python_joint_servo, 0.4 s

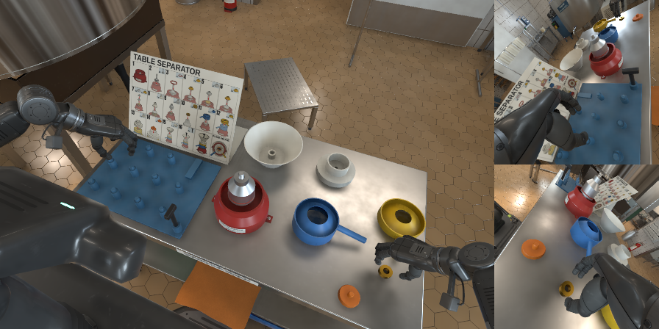R joints 87 74 -106 74 135 -61 -89, 441 -450 42, 0 0 -100, 33 94 0, 48, tips 15 16 124, 23 78 126, 6 79 126, -10 40 66, -21 39 60. L joints 25 82 -12 118 97 -66 -16, 398 331 194, 1 0 -100, -71 70 0, 42, tips 15 -18 125, 23 -75 126, 6 -75 125, -10 -40 66, -22 -39 59. Torso joints 258. Base. Camera 62 -188 810, 56 23 -79, 39 -92 1
right.servo_j([1.519, 1.287, -1.841, 1.291, 2.355, -1.069, -1.550])
right.gripper.move(0.048)
right.move_thumb(0.015, 0.016, 0.124)
right.move_index(0.023, 0.078, 0.126)
right.move_middle(0.006, 0.079, 0.126)
right.move_ring(-0.010, 0.040, 0.066)
right.move_little(-0.021, 0.039, 0.060)
left.servo_j([0.442, 1.432, -0.210, 2.062, 1.696, -1.148, -0.275])
left.gripper.move(0.042)
left.move_thumb(0.015, -0.018, 0.125)
left.move_index(0.023, -0.075, 0.126)
left.move_middle(0.006, -0.075, 0.125)
left.move_ring(-0.010, -0.040, 0.066)
left.move_little(-0.022, -0.039, 0.059)
torso.move(0.258)
base.move(0.000, 0.000, 0.000)

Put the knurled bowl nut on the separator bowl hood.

right.servo_j([1.519, 1.286, -1.842, 1.299, 2.349, -1.061, -1.542])
right.move_thumb(0.014, 0.015, 0.124)
right.move_ring(-0.010, 0.041, 0.066)
left.move_thumb(0.015, -0.018, 0.124)
left.move_ring(-0.010, -0.040, 0.065)
left.move_little(-0.021, -0.039, 0.059)
